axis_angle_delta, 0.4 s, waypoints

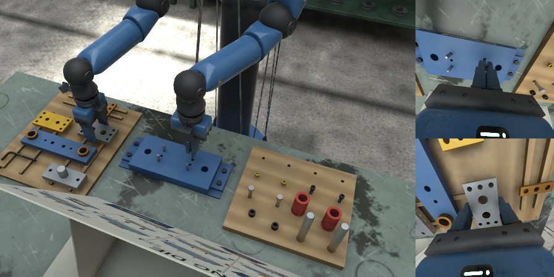R 453 -344 14, 0 0 -100, -99 14 0, 58. L 490 -39 61, 0 0 -100, 14 99 0, 6. Base. Camera 1111 138 842, -64 -14 -75, -22 98 1

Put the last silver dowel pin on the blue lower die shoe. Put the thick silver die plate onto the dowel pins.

right position: 0.0 0.0 -0.1; rotation: 0.53 -0.83 -0.17 0.2; gripper: 4.8
left position: 0.0 -0.1 -0.9; rotation: 0.49 -0.87 0.07 0.1; gripper: 0.0
base: 0.0 0.0 0.0
